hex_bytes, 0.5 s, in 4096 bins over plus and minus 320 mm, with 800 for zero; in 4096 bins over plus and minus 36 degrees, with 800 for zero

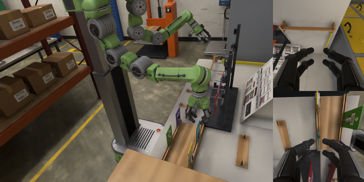R 189 698 700, 0 100 1, -89 -1 46, 20, tips 19 -18 147, 18 18 147, -18 18 146, -18 -18 146. L 463 634 1480, 57 77 -30, 46 0 89, 24, tips 19 20 147, 18 -20 147, -18 -20 147, -18 20 147. Base. Camera 863, -10 56 82, 99 17 0

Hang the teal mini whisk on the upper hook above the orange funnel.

7FF7FF825800800800D7A800800800800800800800800800800800800800800800800800800CE4800800800800800800800800800800800800800800800
